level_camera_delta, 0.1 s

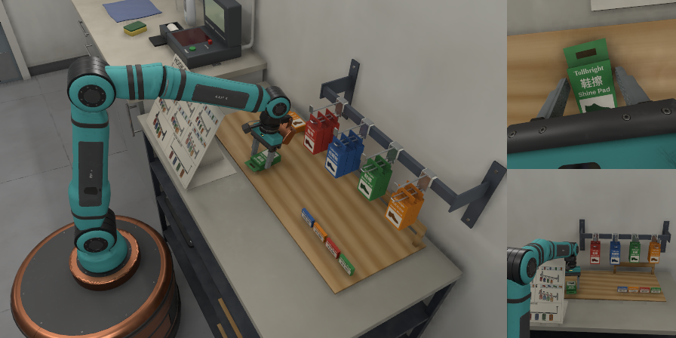R 52 996 1104, -17 98 -13, -60 0 80, 69. Base. Camera 1031, 2 69 73, 100 -3 0

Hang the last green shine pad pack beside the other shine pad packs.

R500500500500500500491 B500500500
